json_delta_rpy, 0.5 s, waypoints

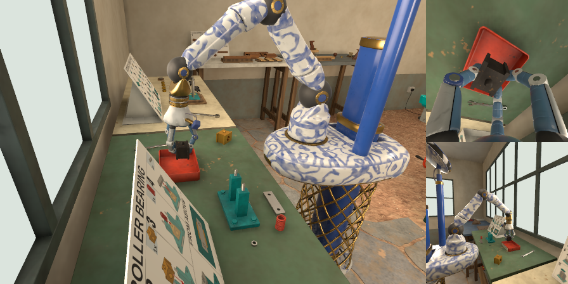R 559 46 94, 7 1 -100, 100 -3 7, 35, tips 0 -38 152, 16 11 142, -16 11 142. Base. Camera 624 802 508, -21 -86 -46, -97 22 2

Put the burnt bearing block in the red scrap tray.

{"arm": {"position": {"x": 13.7, "y": -24.5, "z": -12.1}, "rotation": {"roll": 0.1, "pitch": 1.6, "yaw": 0.0}, "grip": 0.15, "thumb": {"thumb_x": 0.0, "thumb_y": 19.1, "thumb_z": -3.8}, "index": {"index_x": -6.1, "index_y": -13.6, "index_z": -6.5}, "middle": {"middle_x": 6.1, "middle_y": -13.6, "middle_z": -6.5}}, "base": {"forward": 0.1, "left": 0.1, "turn_left": 0.0}}
